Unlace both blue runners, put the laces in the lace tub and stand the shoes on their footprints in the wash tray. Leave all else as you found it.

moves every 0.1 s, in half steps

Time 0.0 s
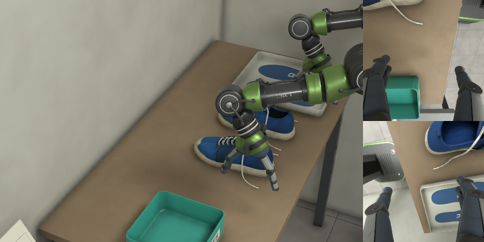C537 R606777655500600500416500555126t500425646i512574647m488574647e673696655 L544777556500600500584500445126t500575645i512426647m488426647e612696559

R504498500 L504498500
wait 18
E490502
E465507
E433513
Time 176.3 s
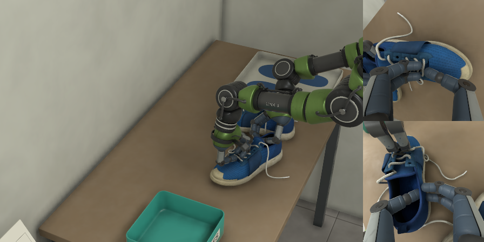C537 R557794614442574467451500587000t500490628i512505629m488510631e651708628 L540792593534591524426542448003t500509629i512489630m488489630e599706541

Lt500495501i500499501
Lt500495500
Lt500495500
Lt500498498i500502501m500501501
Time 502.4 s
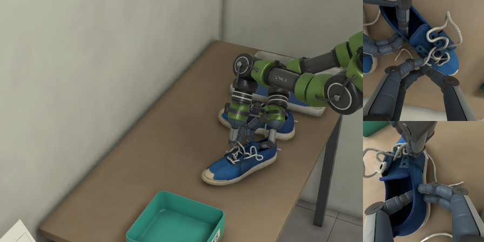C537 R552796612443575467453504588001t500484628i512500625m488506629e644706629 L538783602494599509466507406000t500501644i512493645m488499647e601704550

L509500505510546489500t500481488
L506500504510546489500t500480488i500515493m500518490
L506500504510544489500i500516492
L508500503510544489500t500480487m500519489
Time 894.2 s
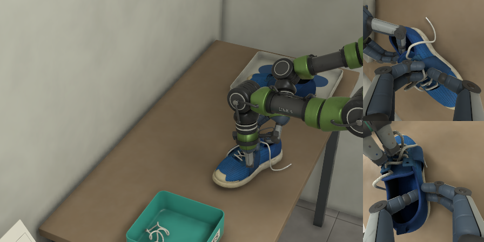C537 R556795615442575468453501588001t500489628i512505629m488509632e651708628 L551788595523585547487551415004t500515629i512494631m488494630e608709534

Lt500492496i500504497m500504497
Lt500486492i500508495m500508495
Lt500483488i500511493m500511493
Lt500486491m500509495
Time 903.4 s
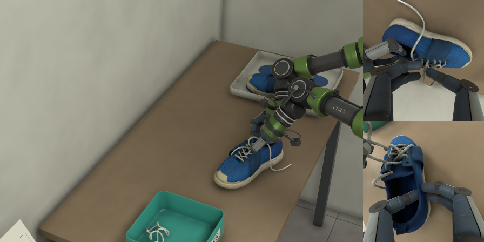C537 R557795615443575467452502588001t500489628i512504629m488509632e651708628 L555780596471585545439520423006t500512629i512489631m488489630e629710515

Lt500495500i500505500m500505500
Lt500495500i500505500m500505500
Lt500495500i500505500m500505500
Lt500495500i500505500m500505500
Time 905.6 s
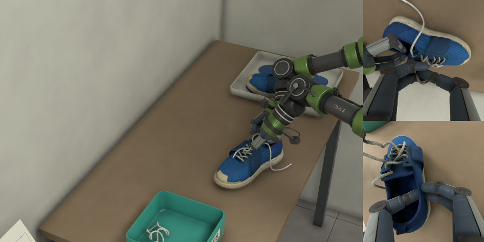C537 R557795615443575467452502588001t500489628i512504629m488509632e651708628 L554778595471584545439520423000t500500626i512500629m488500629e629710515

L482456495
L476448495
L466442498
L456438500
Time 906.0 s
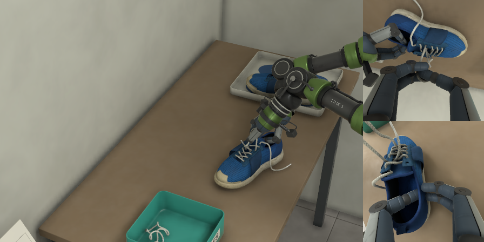C537 R557795615443575467452502588001t500489628i512504629m488509632e651708628 L550770594471585545439520423000t500500627i512500629m488500630e629710515

L443438506
L431440513
L423448519
L415452525t500487490m500512492
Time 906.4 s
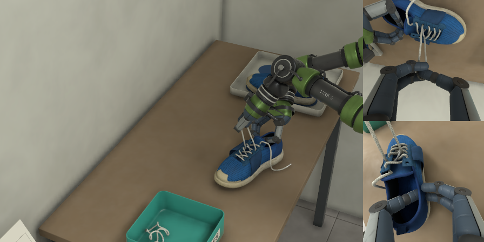C537 R557794615442575467452501588001t500489628i512505628m488509632e651708628 L540762596471585545439520423000t500500627i512500629m488499631e625711521

Ri500490495m500485490 L427460522m500512491
L449468514i500512492
Lt500487489m500513490
hold
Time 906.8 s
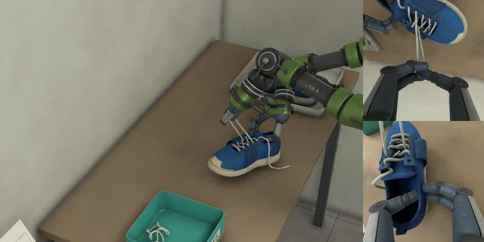C537 R556793616441574468453500588001t500490627i512507628m488509632e652708628 L532759599472585544439520423000t500499627i512500630m488499631e619711527

hold
hold
hold
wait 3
L498490501
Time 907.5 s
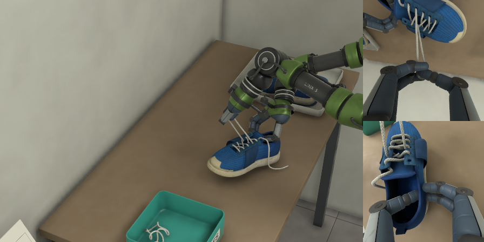C537 R556793616441574468453500588001t500490627i512507628m488509632e652708628 L531758599471585544439520423000t500499627i512500630m488499631e619711527

L503496501
L507504501
L509510500
L513518501
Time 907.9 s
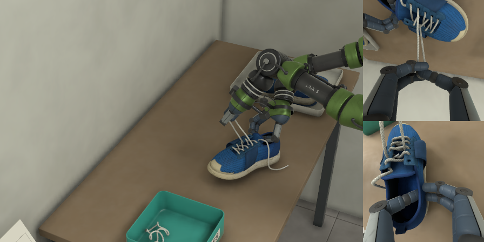C537 R556794615441574468453500588001t500490627i512506629m488509632e652708628 L532760599471585545439520423000t500499627i512500630m488499631e620711527

L518522501
L521528502
L521528502
L518522501m500513491
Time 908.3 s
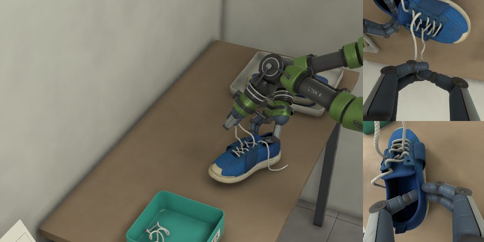C537 R556794615442575468453501588001t500489627i512506629m488509632e651708628 L535764599470584545439520423000t500499627i512501630m488499631e621711525

L512512501
hold
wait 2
Lt500488490
L503500501t500496495i500503496m500504495
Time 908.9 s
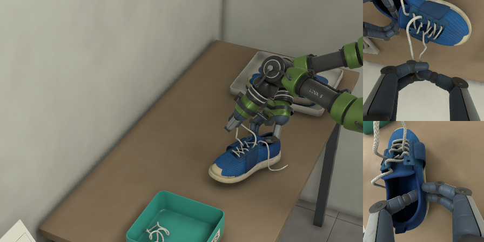C537 R556794615442575468453501588001t500489627i512506629m488509632e651708628 L535765599471585545439520423000t500499627i512501630m488499631e621711525

Lt500512500i500487500m500489499
Lt500523502i500479501m500476501
Lt500523503i500477502m500478501
Lt500519503m500483501
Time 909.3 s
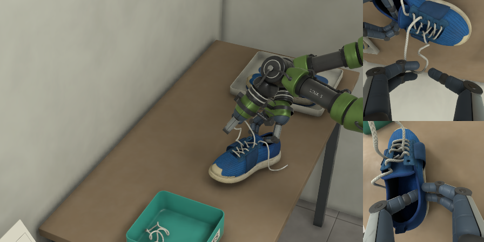C537 R556794615442575468453501588001t500489627i512506629m488509632e651708628 L536765599471585545439520423017t500517628i512484630m488482631e621711525

hold
Li500496500m500497500
hold
hold
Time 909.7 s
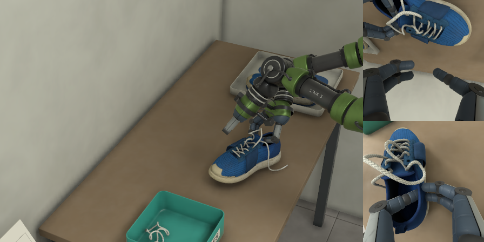C537 R556794615442575468453501588001t500489627i512506629m488509632e651708628 L536765599471585545439520423034t500526630i512476631m488475631e621711525

hold
L503500503
L506498504
L514486502
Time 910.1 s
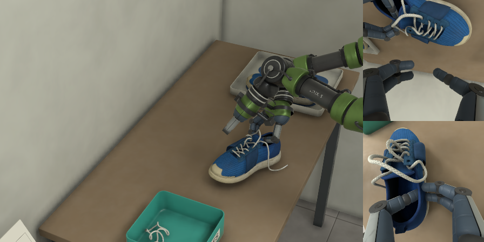C537 R556794615442575468453501588001t500489627i512506629m488509632e651708628 L536765600471585545439520423034t500526630i512475631m488475631e621711525

L524472500499502498500
L527472497497506493500
L525482493494514483500
L519502494490522474500
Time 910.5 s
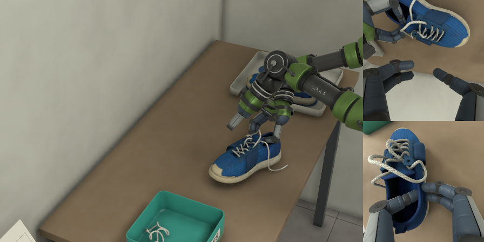C537 R556794615442575468453501588001t500489627i512506629m488509632e651708628 L540762599477587544437521425034t500526630i512475631m488475631e622711524

L513518494489528466500
L509528496487530462500
L509532496486532460500
L510532498486532460500
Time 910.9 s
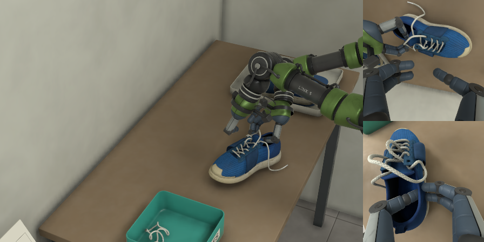C537 R556794615442575468453501588001t500489627i512505629m488509632e651708628 L542766598502592540431530434034t500526630i512475631m488475631e617711529

L510534498486534460500
L510534498486534460500
L510532498487532462500
L508522499492522473500
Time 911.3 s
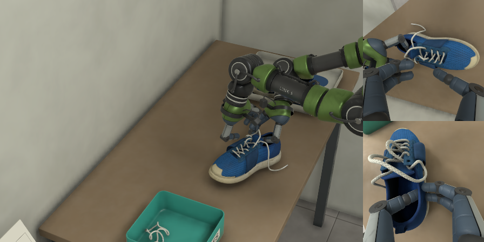C537 R556794615442575468453501588001t500489627i512505629m488509632e651708628 L544772597529591530428541445034t500526630i512475631m488475631e608709535

L504512500495512485500
hold
hold
hold
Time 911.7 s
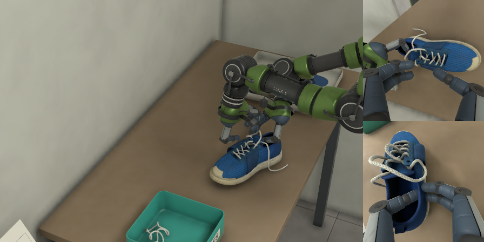C537 R556794615442575468453501588001t500489628i512505630m488509632e652708628 L544773597534590528428544447034t500526630i512475631m488475631e605708537

hold
hold
L510500502498514505500t500492500i500505500m500509500
L517502503498530510500t500490500m500510500
L522504505495542513500t500495500i500505500m500505500
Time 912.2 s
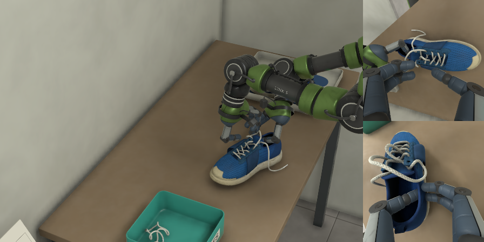C537 R556794615442575468453501588001t500489628i512505630m488509632e651708628 L544773597534590526425543449029t500523630i512477631m488478631e606708537

L525504506496546515500t500495500i500505500m500505500
L525504506496548515500i500505500
L527504507496548515500t500496498i500502499m500503499
L526504508496548515500t500499500i500503500m500501500
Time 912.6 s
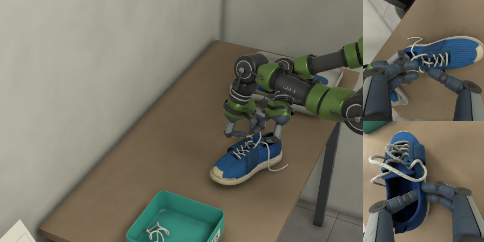C537 R556794615442575468453501588001t500489628i512505630m488509632e651708628 L548774598532593516412535469016t500517630i512483631m488484631e610709536

L527504506494548516500
L527504506494548516500
L527502506495548513500i500501500
L527504506495548513500
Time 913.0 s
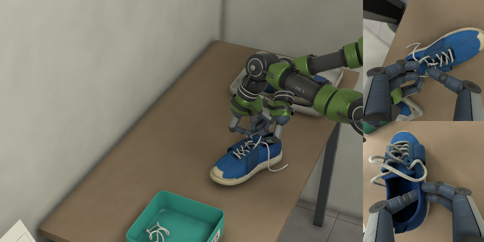C537 R556794615442575468453501588001t500489628i512505630m488509632e651708628 L552775599526597504404526496015t500516630i512485631m488485631e613710534

L524506505495546513500
L521514504497538512500
L519522503498528510500
L516532502
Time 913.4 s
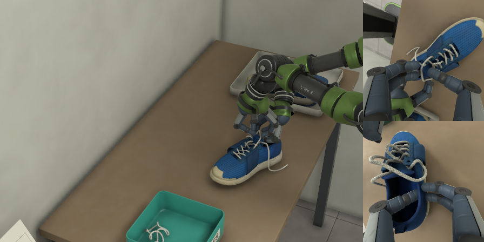C537 R556794615442575468453501588001t500489628i512505630m488509632e651708628 L555776599520598497403520515015t500516630i512485631m488485631e616710532

L513536501
L508530499
hold
hold
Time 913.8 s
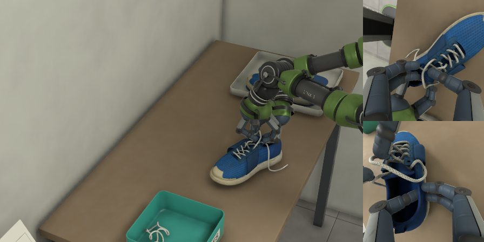C537 R556794615442575468453501588001t500489628i512505630m488509632e651708628 L557781599518598496404519520015t500516630i512485631m488485631e617710531

hold
L503500501
hold
Lt500495500i500505500m500505500
hold
Lt500495500i500505500m500506500
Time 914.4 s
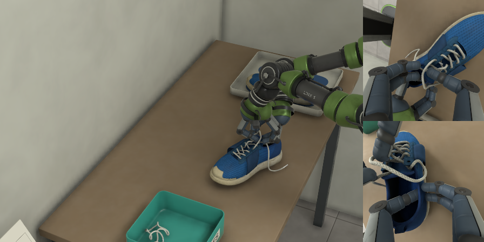C537 R556794615442575468453501588001t500489628i512505630m488509632e651708628 L557782599518598496404519520008t500513630i512488631m488487631e617710531

Lt500495500i500505500m500506500
Lt500495500i500505500m500506500
Lt500495500i500505500m500506500
Lt500495500i500506500m500506500
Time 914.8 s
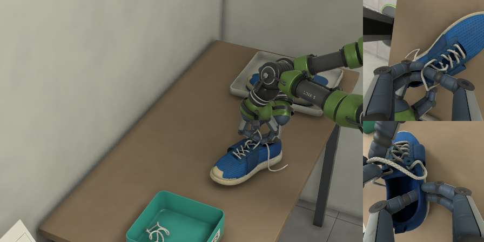C537 R556794615442575468453501588001t500489628i512505630m488509632e651708628 L557782599518598496404519520000t500508630i512493631m488494631e617710531

Lt500494499i500506499m500506499
Lt500494499i500506499
Lt500495497i500505497m500504498
Lt500489492i500510494m500508495
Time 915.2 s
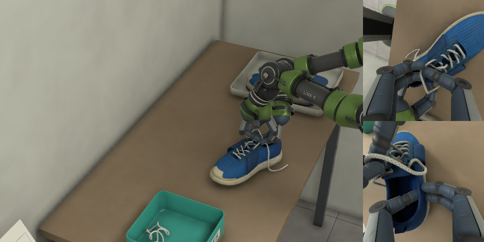C537 R556794615442575468453501588001t500489628i512505630m488509632e651708628 L557782599518598496404519520000t500506631i512494632m488497631e617710531

Lt500483486i500515490m500513491
Lt500482485i500516489m500514490
Li500515490
Lt500484487
Lm500510493
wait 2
L501496497
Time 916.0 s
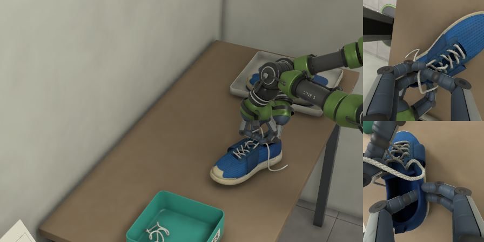C537 R557794615442575468453501588001t500489628i512505630m488509632e651708628 L557782599518598496404519520000t500504629i512496631m488501629e617710531

L502494495
L500492489
L500488485
L497486479
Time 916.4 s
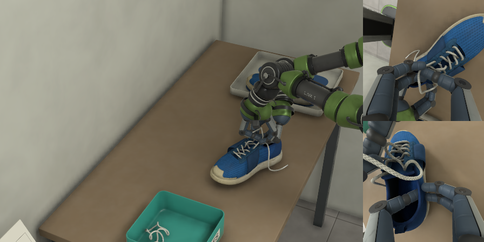C537 R557794615442575468452501588001t500489628i512505629m488509632e652708628 L557781598518598496404519520000t500504629i512496631m488501629e617711530

L497486475
L498486472
L498486470
L498488470
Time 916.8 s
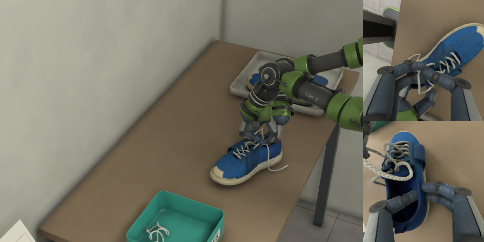C537 R556794615442575468453501588001t500489628i512505630m488509632e651708628 L556779594518598496404519520000t500504629i512496631m488501629e619711528

L498488470
L498486472
L501482473
L503480472
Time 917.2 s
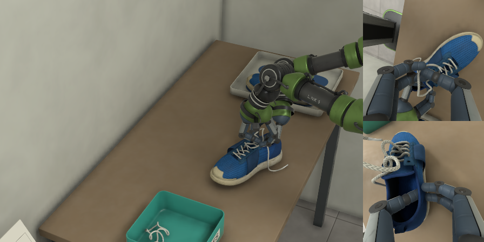C537 R556794615442575468453501588001t500489628i512505630m488509632e651708628 L556777589518598496404519520000t500504629i512496631m488501629e621711525

L506478473
L504476474
L504476474
L504480479
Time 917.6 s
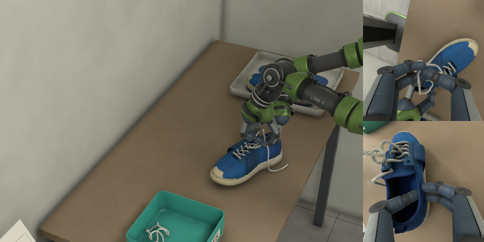C537 R556794615442575468453501588001t500489628i512505630m488509632e651708628 L556774585518598496404519520000t500504629i512496631m488501629e624711523

hold
L504494494
hold
hold
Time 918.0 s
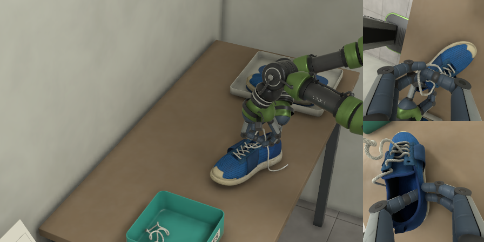C537 R556794615442575468453501588001t500489628i512505630m488509632e651708628 L556772583518598496404519520000t500504629i512496631m488501629e625711522

hold
L518504487500486496500
L535510475501472493500
L549516467501460488500
L553518463503454488500
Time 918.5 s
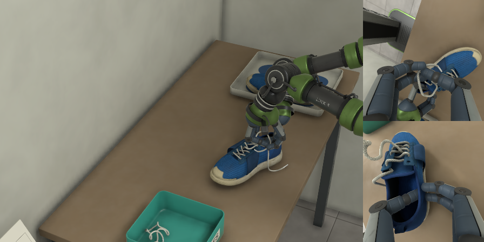C537 R556794615442575468453501588001t500489628i512505630m488509632e651708628 L559773581521598498403521512000t500504629i512496631m488501629e627711519

L555524466503452488500
L557530470503452488500
L557540476501452488500
L556548483501454488500
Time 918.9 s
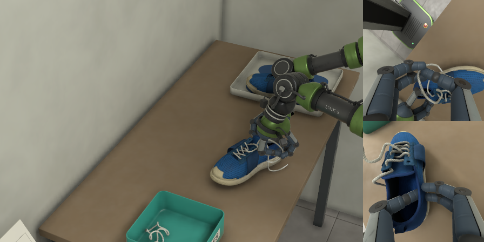C537 R556794615442575468453501588001t500489628i512505630m488509632e651708628 L569777575528596507406528484000t500504629i512496631m488501629e632710515

L558556492501454488500
L557562496503454488500
L559568500503452488500
L555566501503454488500
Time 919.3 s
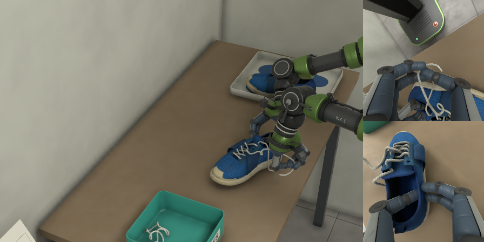C537 R556794615442575468453501588001t500489628i512505630m488509632e651708628 L577786574531594515413534464000t500504629i512496631m488501629e634710512

L540548502502466490500
L522528501
hold
L504502500
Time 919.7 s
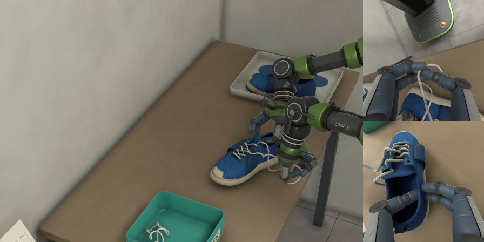C537 R556794615442575468453501588001t500489628i512505630m488509632e651708628 L583793575532592522423539449000t500504629i512496631m488501629e634710511

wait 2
Lt500488489i500511492m500507494
L501500502t500501496i500498497m500494499
Lt500513499i500486499m500483501
Lt500518502i500481501m500478502
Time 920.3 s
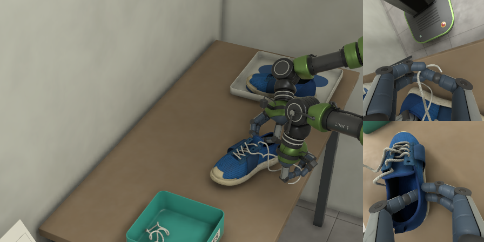C537 R556794615442575468453501588001t500489628i512505630m488509632e651708628 L583793575532592522423539449000t500506626i512494629m488496628e634710511

Lt500519503i500479502m500482502
Lt500515502i500487501m500487501
Lt500508500i500494500m500493500
Lt500503500i500499500
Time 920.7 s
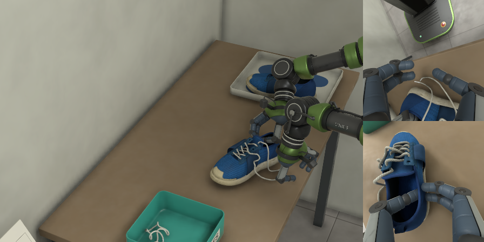C537 R556794615442575468453501588001t500489628i512505630m488509632e651708628 L583793575532592522423539449033t500526629i512475631m488477631e634710511

hold
hold
L503498501
L503498503
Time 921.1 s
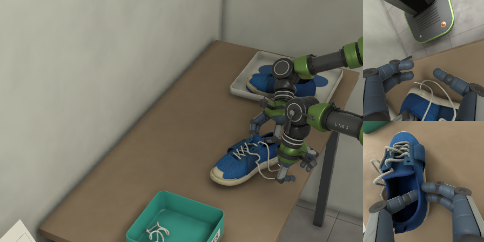C537 R556794615442575468453501588001t500489628i512505630m488509632e651708628 L583793575532592522423539449034t500526629i512475631m488475631e634710511

L502488505
L502470505
L489452509
L467438519
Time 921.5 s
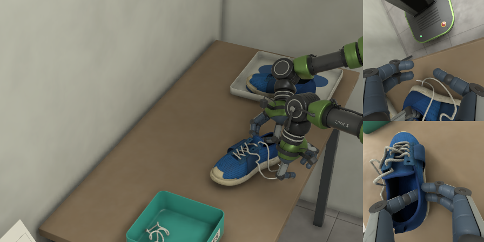C537 R556794615442575468453501588001t500489628i512505630m488509632e651708628 L583790576532592522423539449034t500526629i512475631m488475631e634710511

L438434532502500499500
L411432547501500497500
L395442558503500497500
L385456565
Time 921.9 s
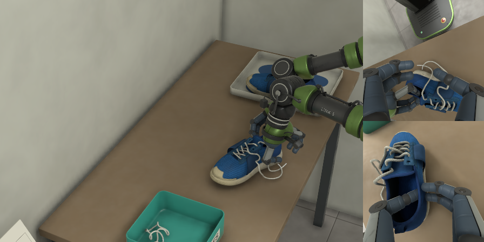C537 R556794615442575468453501588001t500489628i512505630m488509632e651708628 L573781581533592522424540449034t500526629i512475631m488475631e627711519

L379470568501500497500
L375480569501500497500
L374486570501500497500
L372488571503500497500
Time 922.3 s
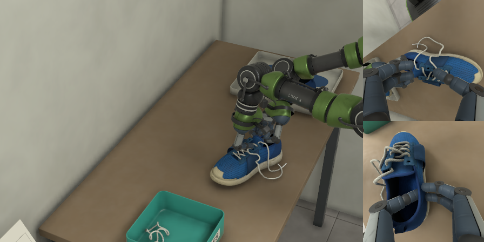C537 R556794615442575468453501588001t500489628i512505630m488509632e651708628 L551776593535591523424542450034t500526629i512475631m488475631e611710534

L393490559
L431492537
hold
hold
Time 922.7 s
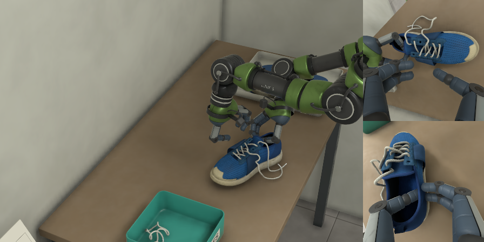C537 R556794615442575468453502588001t500489628i512505630m488509632e652708628 L537775600537590524425544450034t500526629i512475631m488475631e598705543

hold
hold
hold
L505512498508494514500t500496500i500504500m500504500
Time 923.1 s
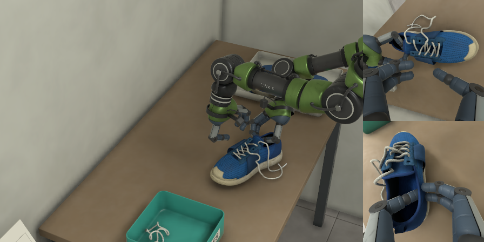C537 R556794615442575468453501588001t500489628i512505630m488509632e651708628 L537775600536590524425544450034t500526629i512475631m488475631e598705543

L509522491518490525500t500489500i500511500m500511500
L514530487526484534500t500496498i500503499m500503499
L514530487528482538500t500498500i500502500m500502500
L512530488529482540500t500499500i500501500m500501500
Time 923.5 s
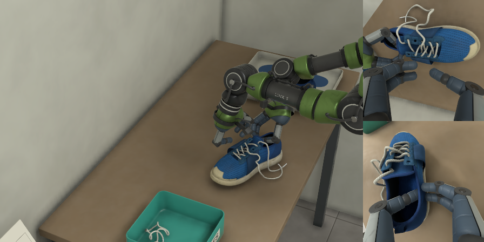C537 R557794615442575468453501588001t500489628i512505630m488509632e652708628 L538779599520591536422537450022t500520628i512480630m488481630e608709535

L513532490528482538500t500492497i500507498m500507498
L515532493526486532500t500498501i500503500m500503500
L516532497520490524500t500499500
L517528503512494517500t500494497i500505498m500505498
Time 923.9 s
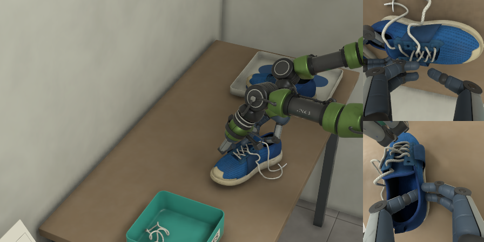C537 R557794615442575468453501588001t500489628i512505630m488509632e651708628 L539783598502588548420530448014t500516628i512484630m488485630e619711527

L517524508t500499501i500502501m500502501
L517518512t500496498i500504499m500504499
L513514514t500503502i500499501m500499501
Lt500502502i500499501m500499501
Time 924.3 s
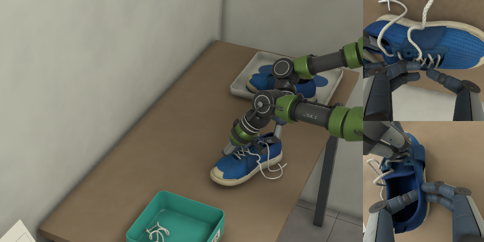C537 R556794615442575468453501588001t500489628i512505630m488509632e651708628 L541787600496586552420528447009t500513627i512487630m488487630e620711526

L502506505t500502502
L498504501
L495504498t500500501
L494504496
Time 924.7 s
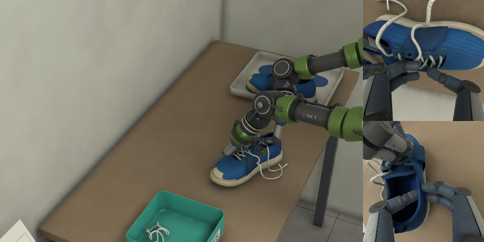C537 R556794615442575468453501588001t500489628i512505630m488509632e651708628 L541788600496586552420528447011t500515629i512486630m488486631e620711526

L491504495t500501501
L490502493
L492502493
hold
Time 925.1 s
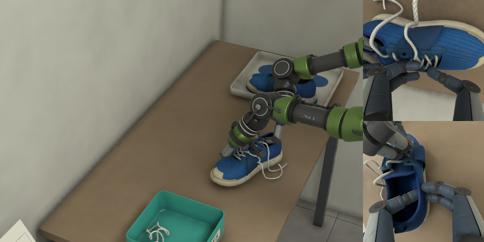C537 R556794615442575468453501588001t500489628i512505630m488509632e651708628 L540789599496586552420528447012t500515630i512486631m488486631e619711526

L497500497
hold
hold
hold
